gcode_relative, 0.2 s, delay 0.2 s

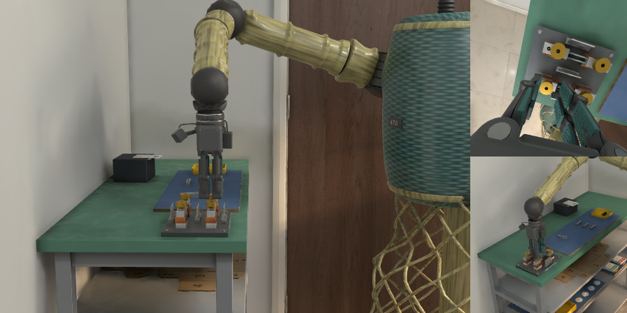R 744 70 97, -1 0 -100, -40 -92 0, 33. Camera 1219 1398 394, -37 -92 -16, -93 37 0

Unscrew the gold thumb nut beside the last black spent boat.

G91 G1 X-2.4 Y-6.2 Z0.1 A-0.5 B0.2 C-23.0 S33.4
